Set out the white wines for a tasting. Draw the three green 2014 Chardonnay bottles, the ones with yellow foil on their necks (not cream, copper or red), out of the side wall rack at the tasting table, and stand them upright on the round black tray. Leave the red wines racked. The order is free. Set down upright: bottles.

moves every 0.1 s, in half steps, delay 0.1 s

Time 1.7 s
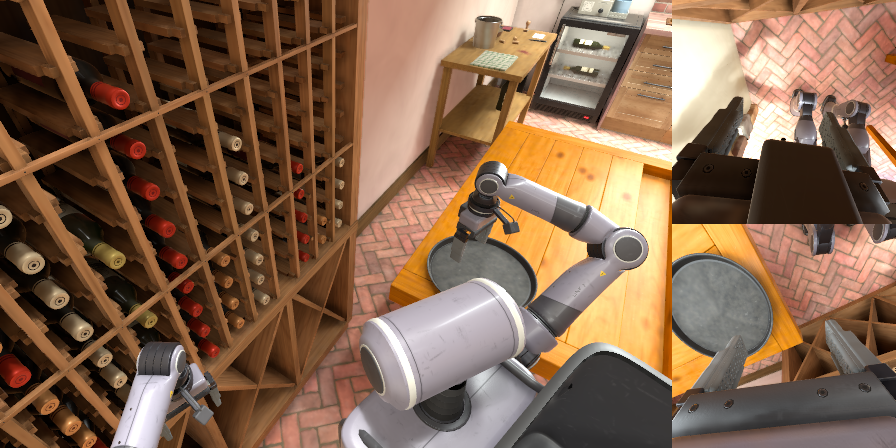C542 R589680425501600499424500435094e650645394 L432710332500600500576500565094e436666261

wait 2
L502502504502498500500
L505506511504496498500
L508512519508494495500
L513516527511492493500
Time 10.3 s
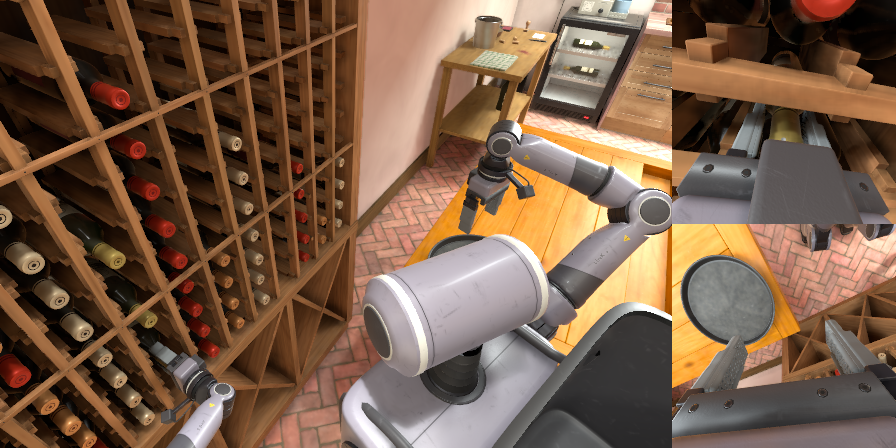C542 R589656425501600499424500435094e650621394 L394723376416500554500600500044e432688284

hold
hold
hold
hold
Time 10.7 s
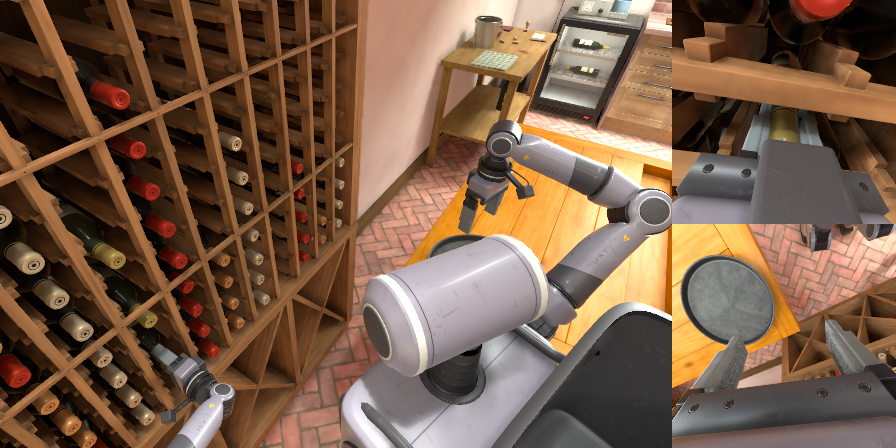C542 R588656425501600499424500435094e650621394 L394724375416500554500600500030e432688284

R500502498 L502496500
R495516492496504502500 L511496495
R490534485490506505500 L527498485
R483562474485512510500 L549498468
R476586464479516512500e520542520 L568498456e501500472
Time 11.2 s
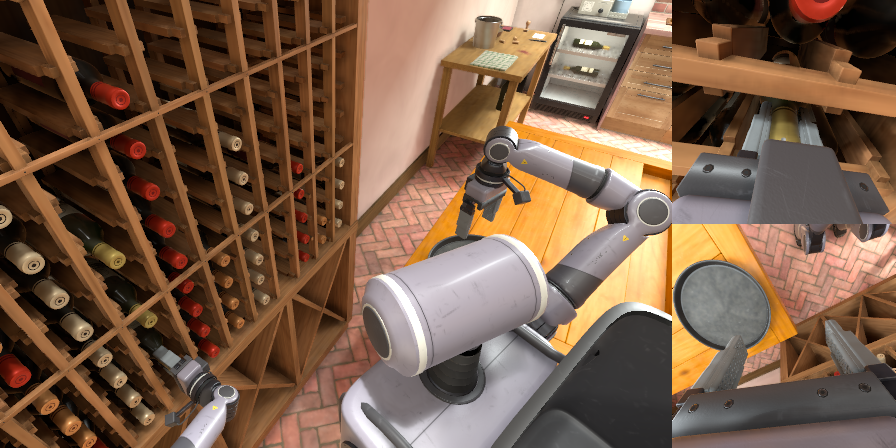C542 R587660423498600495422496437094e651623395 L397724373416500554500600500030e432689283

R471598459475520513500e521548522 L585498446e501502470
R471600459475520513500e519554524 L592498442e503506472
R471600459475520515500e519558524 L596498439e507512473
R469600459475520515500e516552520 L598498439e508516479
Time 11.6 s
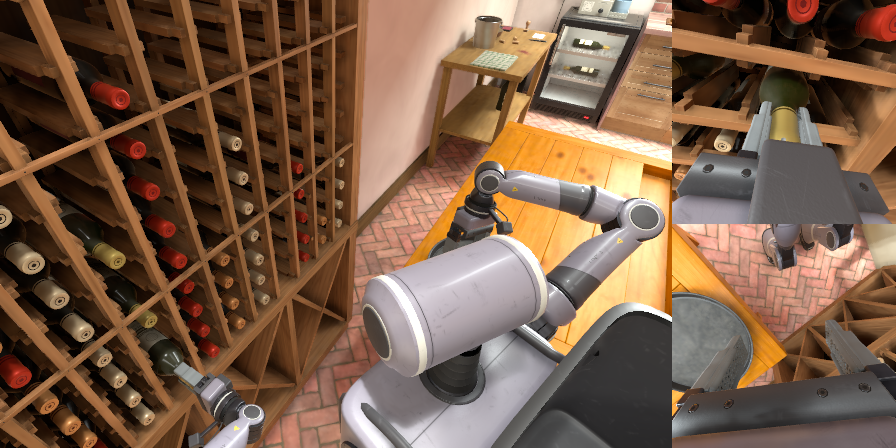C542 R581681415488597479415479451094e655633400 L415724362415500553500600500030e433689277

R467598459475520515500e510542517 L600496439502502504500e510522485
R466592462475520515500e504536516 L598496439503502506500
R460580470475520515500e497536525 L594492439505504506500e519540476
R453570479473520515500 L589492436505506508500e529550457
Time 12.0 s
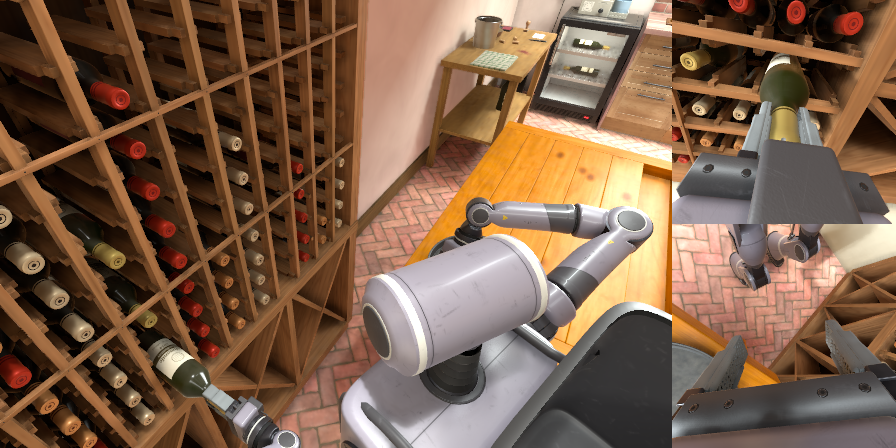C542 R574701406474590465413462470094e657642404 L435724349415500553500600500030e435694273

R444554486473520515500 L581492433507510507500e535542436
R439540495475520515500 L573490430505512506500e536528426
R428524504475522515500 L563492433502512502500e534512424
R421512513473522515500 L554496442500512498500e531502430
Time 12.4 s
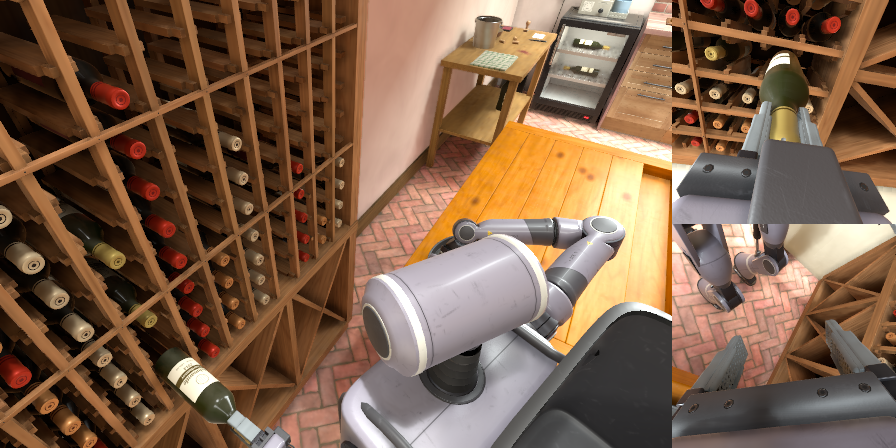C542 R561712404459578453414449491094e654656412 L451724334419502559501600499030e442702262

R414498522471522515500 L544512461497512494500e525498449
R407488528471522515500 L532534482491514489500e513496470
R401480531473522515500e426594526 L523552504486514483500
R401478533474522517500 L516558518484512484500
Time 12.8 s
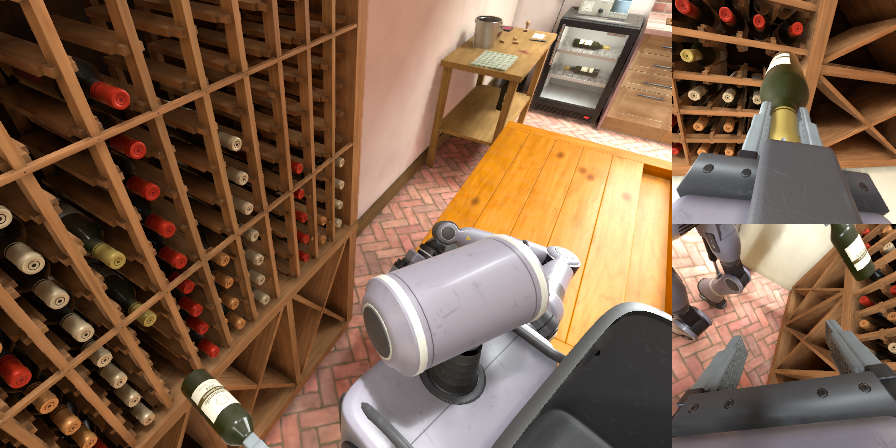C542 R542711409443563447420441516094e644686419 L460731327427521565515598486030e446701250

R403476535474524517500 L512554533486512485500
R403478535471524515500 L511550545486512485500
R401476537471522515500 L509536559486514485500
R403478537474522517500 L511526567484514486500
